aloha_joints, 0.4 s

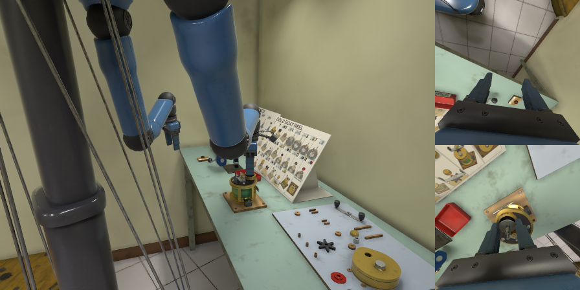R joints -36 27 72 0 -99 -102, 498 87 133, 0 0 -100, -67 -74 0, 35. L joints 43 7 105 0 -104 -45, 390 504 163, 11 10 -99, 2 99 10, 64. Torso joints 787. Base. Camera -166 -581 527, 58 76 -30, 79 -61 -3
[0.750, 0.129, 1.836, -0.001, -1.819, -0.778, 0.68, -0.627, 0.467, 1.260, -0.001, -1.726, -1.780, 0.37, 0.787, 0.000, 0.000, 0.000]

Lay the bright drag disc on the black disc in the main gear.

[0.751, 0.129, 1.836, -0.001, -1.819, -0.779, 0.68, -0.628, 0.468, 1.234, 0.001, -1.698, -1.779, 0.32, 0.787, 0.000, 0.000, 0.000]
